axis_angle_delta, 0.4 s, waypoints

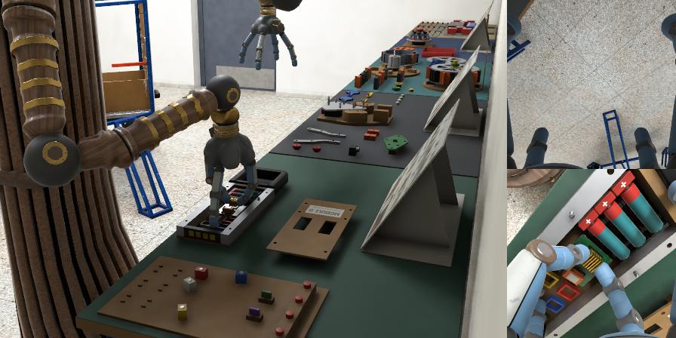R 475 -62 34, 2 11 -99, 100 -4 2, 15, tips 0 -17 178, 116 0 177, 0 18 179, -116 0 177. L 249 868 216, 0 0 -100, 0 -100 0, 195, tips 0 110 179, 110 0 179, 0 -110 179, -110 0 179. Base. Camera 1000 -1324 619, -33 88 -35, 94 35 -1

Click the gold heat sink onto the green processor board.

right position: 0.0 0.0 -0.3; rotation: 0.99 -0.12 0.00 1.1; gripper: 0.0; thumb: 0.0 0.6 -0.4; index: 0.0 0.0 0.0; middle: 0.0 -0.9 -0.5; ring: 0.0 0.0 0.0
left position: 0.0 0.0 0.0; rotation: 0.74 -0.61 0.28 0.1
base: 0.0 0.0 0.0
